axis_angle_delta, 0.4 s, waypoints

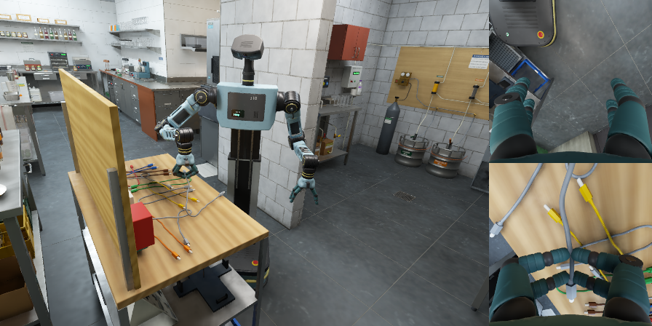R 364 -264 951, 1 0 -100, 37 -93 1, 0, tips 19 -8 109, 19 8 108, -19 9 109, -19 -9 109. L 272 340 834, 0 0 -100, 0 100 0, 112, tips 19 66 131, 19 -66 131, -19 -66 131, -19 66 131. Base. Camera 1507 61 1540, -92 -3 -39, -6 100 5

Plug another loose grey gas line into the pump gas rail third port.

right position: 0.7 -7.5 4.4; rotation: -0.01 0.02 1.00 39.0; thumb: 0.0 1.5 -1.4; index: 0.0 -2.1 -2.2; middle: 0.0 -2.1 -2.2; ring: 0.0 2.2 -2.2
left position: -0.1 -0.1 0.1; rotation: 0.38 -0.64 -0.66 0.5; thumb: 0.0 0.0 0.0; ring: 0.0 0.0 0.0
base: 0.1 0.0 0.0
